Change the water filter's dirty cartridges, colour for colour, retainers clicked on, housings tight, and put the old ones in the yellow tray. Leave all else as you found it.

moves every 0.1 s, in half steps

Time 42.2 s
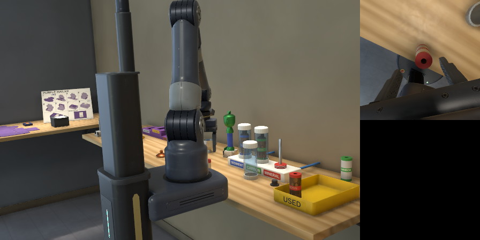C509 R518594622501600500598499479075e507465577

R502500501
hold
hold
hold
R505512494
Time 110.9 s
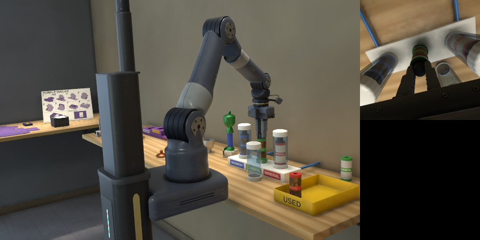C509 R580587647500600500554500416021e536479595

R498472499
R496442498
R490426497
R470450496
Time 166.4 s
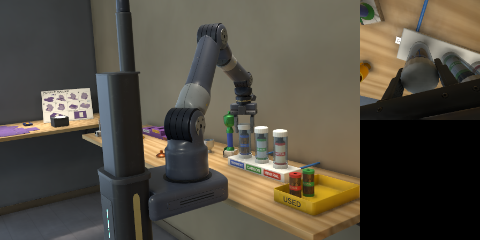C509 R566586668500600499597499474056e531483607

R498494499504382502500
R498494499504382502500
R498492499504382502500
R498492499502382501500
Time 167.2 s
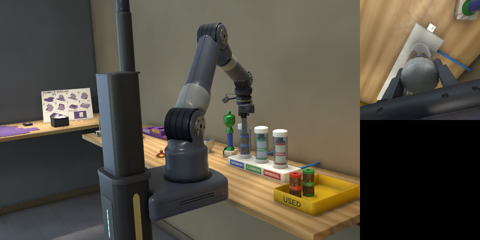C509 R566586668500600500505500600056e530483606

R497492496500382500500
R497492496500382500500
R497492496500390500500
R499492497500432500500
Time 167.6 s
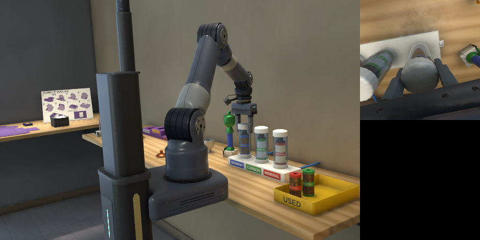C509 R566586669500600500435500576056e530483606

R499492497500474500500
hold
hold
R499496497500502500511
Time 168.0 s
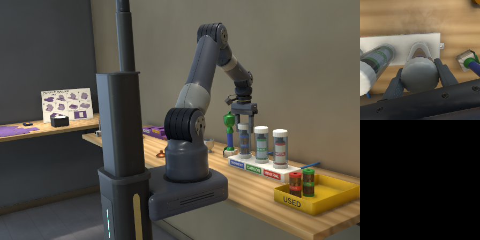C509 R566586669500600500427500568056e531483606

R499498497500510500500
R499498497500550500500
R499500497500594500500
R499500497499614502500
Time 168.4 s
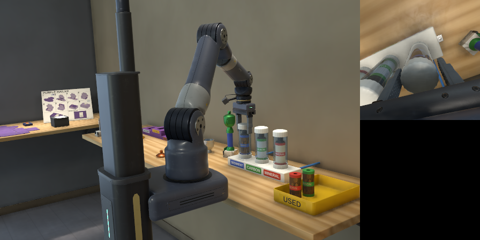C509 R566586669500600500456500590067e530483606

R499500497501620503500
R500500496500618500500
R500498496500618500500
R499498497500618500500
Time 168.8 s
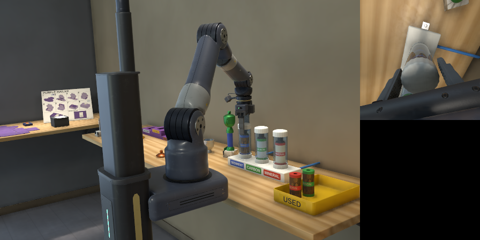C509 R566586668500600501553500585067e531483606

R499498497499620502500
R499498497499618502500
R501498498500618500500
R501498498500620500500
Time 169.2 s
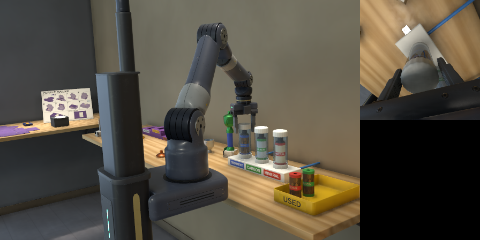C509 R566586669500600500599500512067e531483606

R499498497499618502500
R499500497499620502500
R499500497500618500500
R499498497500620500500
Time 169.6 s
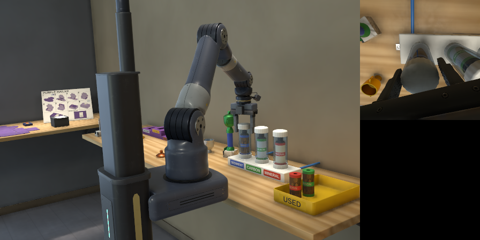C509 R566586668500600500571500430067e531483606

R499496497502616501500
R501498498502618501500
R501498498500620500500
R499498497499620502500
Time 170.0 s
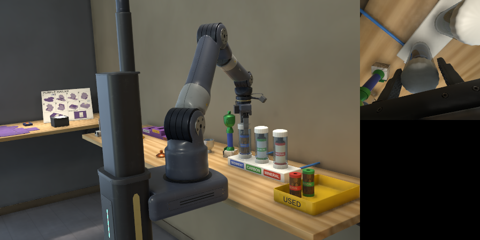C509 R566586669500600500501500400067e531483606

R499498497499618502500
R499498497500618500500
R499498497500618500500
R499498497500620500500
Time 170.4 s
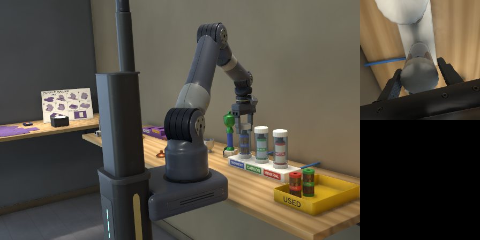C509 R566586668500600500417500445067e530483606

R501500498500620500500
R501500498500618500500
R499498497502610501460
R499498497502570501460
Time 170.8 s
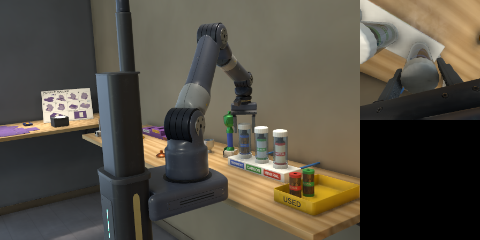C509 R566586669500600500402500518066e531483606

R499498497500522500460
R499498497500502500460
R499498497500490500490
R499498497500450500490
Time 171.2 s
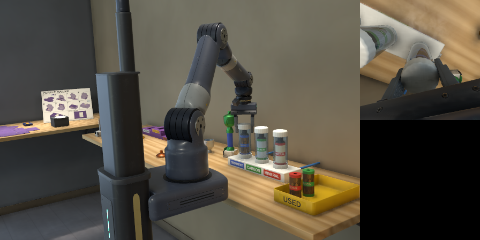C509 R566586669500600501403500525057e531483606

R499498497500406500490
R499498497500386500500
R499496497501380498500
R499496497501380498500
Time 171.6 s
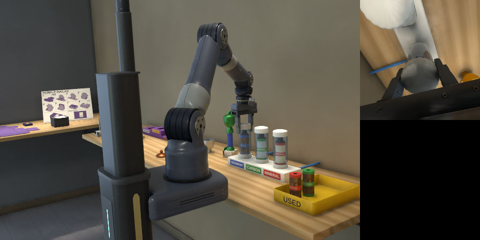C509 R566586668499600500413499450057e531483606

R499496497501380498500
R499496497501380498500
R499496497503380499500
R499496497504380497500
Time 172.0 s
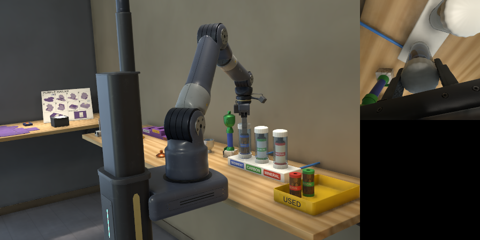C509 R566586668499600499496499400057e531483606

R499496497504382497500
R499496497503380499500
R499496497504380500500
R499496497504382500500
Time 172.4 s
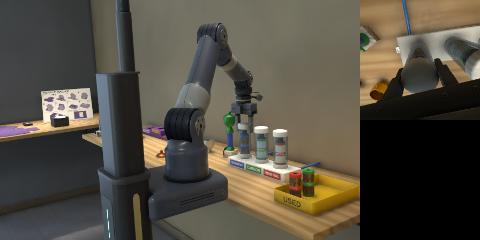C509 R566586668500600499568499426057e531483606

R498496499504382500500
R498494499504382502500
R498494499504382502500
R499494497504382502500
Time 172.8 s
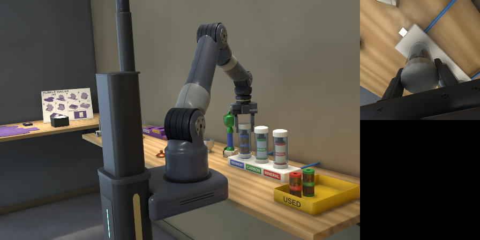C509 R566586668501600499600499506057e530483606

R499494497502380501500
R499494497502380501500
R499494497502380501500
R499494497502382501500
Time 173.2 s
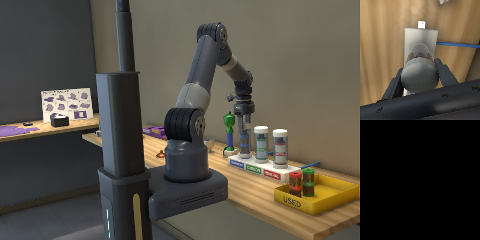C509 R566586668500600500548500588057e530483606

R499494497500382500500
R499494497500382500500
R499494497500382500500
R499492497500382500500
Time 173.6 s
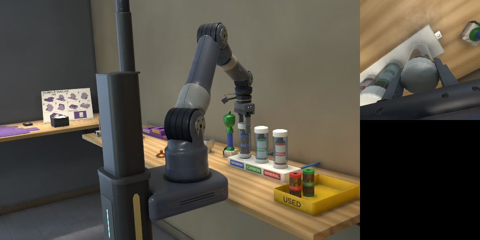C509 R566586668500600500462500592057e530483606

R499492497500390500500
R499492497500430500500
hold
hold
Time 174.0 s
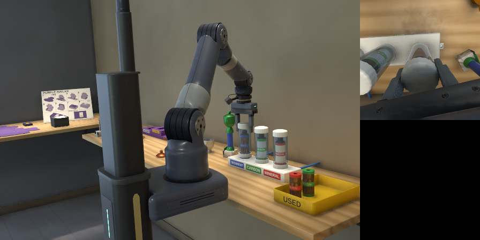C509 R566585668500600500428500569057e530483606

hold
R499496497502500501510
R499498497502508501500
R499500497500550500500
R499502497500594500500
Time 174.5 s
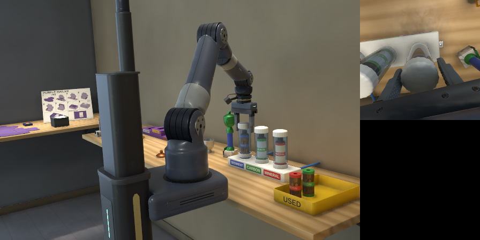C509 R566585669500600500439500579067e530483606

R499500497500616500500
R499498497499620502500
R499500497499620502500
R500500496500618500500
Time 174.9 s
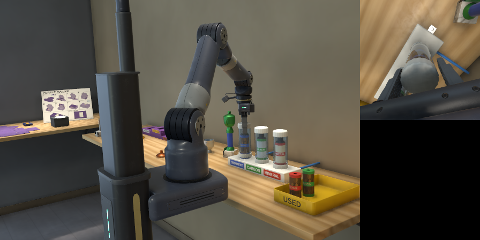C509 R566586669500600500522500597067e530483606

R500498496500618500500
R499498497499618502500
R499498497499618502500
R501498498500620500500
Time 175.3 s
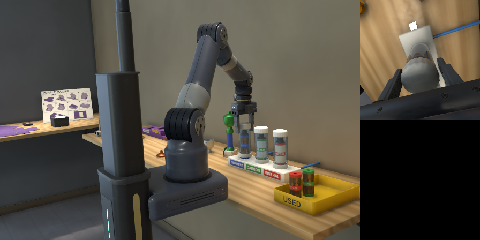C509 R566586668500600500590500543067e530483606

R501498498500618500500
R499498497500620500500
R499498497499620502500
R499498497502618501500
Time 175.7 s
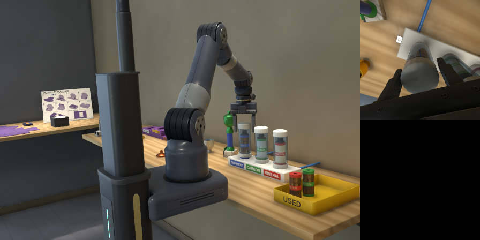C509 R566585668500600500591500458067e530483606

R501500498502620501500
R499498497499618502500
R499498497499620502500
R499498497500618500500
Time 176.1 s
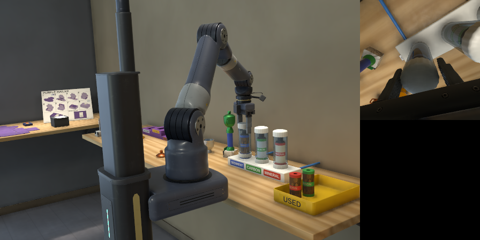C509 R566586668499600500523500403067e531483606

R499498497500618500500
R501498498500618500500
R501498498500616500500
R499498497500620500500
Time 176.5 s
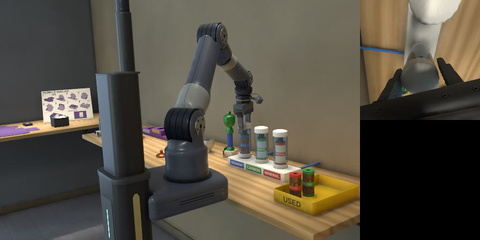C509 R566586668500600500439500421067e530483606

R499498497501618503500
R499498497502616501500
R501498498500620500500
R499498497499610502460
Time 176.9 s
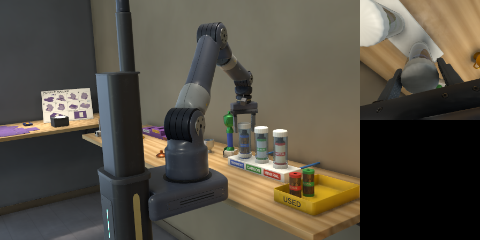C509 R566585668500600500400500498067e530483606

R499500497499568502460
R499500497500524500460
R499498497501502498490
R499498497500492500490
